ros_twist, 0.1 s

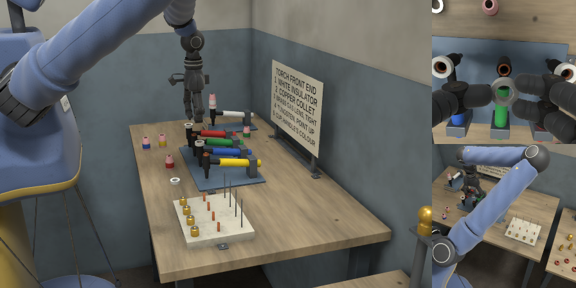R 568 -86 155, 0 -1 -100, 1 100 -1, 20, tips 0 -23 158, 15 20 160, -15 20 161. Base. Camera 299 -1420 611, 23 90 -37, 97 -25 -2

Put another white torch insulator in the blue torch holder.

twist: {linear: {x: -0.020, y: -0.002, z: -0.071}, angular: {x: 0.00, y: 0.00, z: 0.00}}
gripper: {position: 0.005}
thumb: {thumb_x: 0.000, thumb_y: 0.000, thumb_z: 0.000}
index: {index_x: 0.000, index_y: 0.000, index_z: 0.000}
middle: {middle_x: 0.000, middle_y: 0.000, middle_z: 0.000}
cmd_vel: {linear: {x: 0.000, y: 0.000}, angular: {z: 0.00}}
